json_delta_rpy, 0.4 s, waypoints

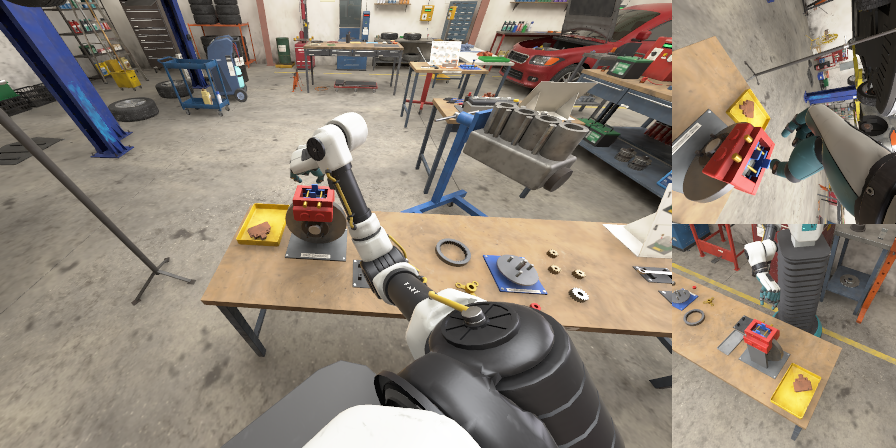R 562 -310 374, 39 -31 -87, 63 78 0, 25, tips 15 19 124, 15 75 126, 6 43 74, -10 40 66, -22 39 60. Base. Head -35 44. Camera 64 -51 748, 57 -41 -71, -58 -81 0

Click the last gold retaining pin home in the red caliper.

{"arm": {"position": {"x": 1.9, "y": 1.7, "z": 12.0}, "rotation": {"roll": 0.0, "pitch": 0.1, "yaw": -0.1}, "thumb": {"thumb_x": 0.1, "thumb_y": -0.2, "thumb_z": 0.5}, "index": {"index_x": 0.0, "index_y": -0.4, "index_z": 0.0}, "middle": {"middle_x": 0.0, "middle_y": 0.0, "middle_z": 0.1}, "ring": {"ring_x": 0.0, "ring_y": 0.0, "ring_z": 0.1}, "little": {"little_x": 0.2, "little_y": 0.0, "little_z": 0.1}}, "base": {"forward": 0.1, "left": -0.1, "turn_left": 0.0}}
